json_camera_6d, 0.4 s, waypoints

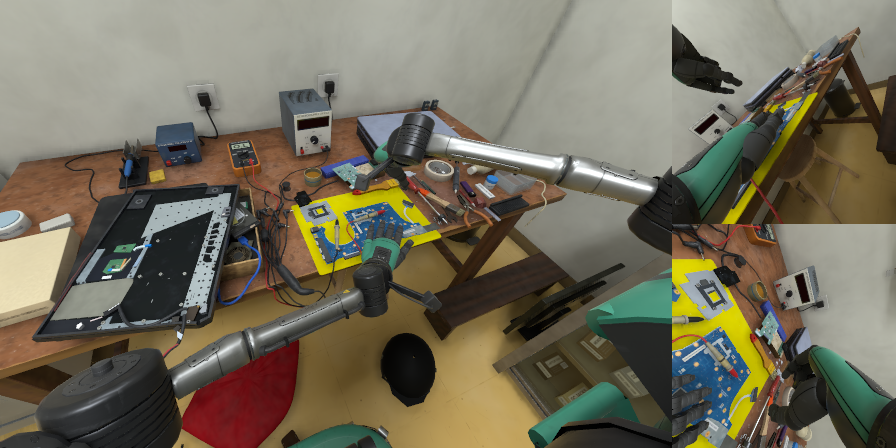R 146 -108 644, 43 43 79, -46 -65 60, 26, tips 15 19 125, 15 76 126, 6 44 74, -10 41 66, -21 40 59. L 118 100 649, 8 40 91, -32 88 -36, 27, tips 56 -104 75, 27 -143 97, 5 -147 108, -17 -145 98, -40 -123 85. Camera 1288, 5 -69 -73
{"right": {"position": [0.146, -0.108, 0.644], "rotation": [-0.780, 0.621, 0.083, -0.457, -0.655, 0.602], "gripper": 0.026, "thumb": [0.015, 0.019, 0.125], "index": [0.015, 0.076, 0.126], "middle": [0.006, 0.044, 0.074], "ring": [-0.010, 0.041, 0.066], "little": [-0.021, 0.040, 0.059]}, "left": {"position": [0.118, 0.100, 0.649], "rotation": [0.945, 0.263, -0.196, -0.319, 0.877, -0.359], "gripper": 0.027, "thumb": [0.056, -0.104, 0.075], "index": [0.027, -0.143, 0.097], "middle": [0.005, -0.147, 0.108], "ring": [-0.017, -0.145, 0.098], "little": [-0.040, -0.123, 0.085]}}

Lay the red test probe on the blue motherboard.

{"right": {"position": [0.145, -0.108, 0.643], "rotation": [-0.780, 0.621, 0.083, -0.456, -0.652, 0.606], "gripper": 0.026, "thumb": [0.015, 0.019, 0.125], "index": [0.015, 0.075, 0.126], "middle": [0.006, 0.044, 0.074], "ring": [-0.010, 0.041, 0.066], "little": [-0.022, 0.040, 0.058]}, "left": {"position": [0.090, 0.103, 0.595], "rotation": [0.944, 0.264, -0.196, -0.320, 0.875, -0.363], "gripper": 0.030, "thumb": [0.056, -0.104, 0.075], "index": [0.027, -0.143, 0.097], "middle": [0.005, -0.154, 0.102], "ring": [-0.017, -0.145, 0.098], "little": [-0.040, -0.123, 0.085]}}
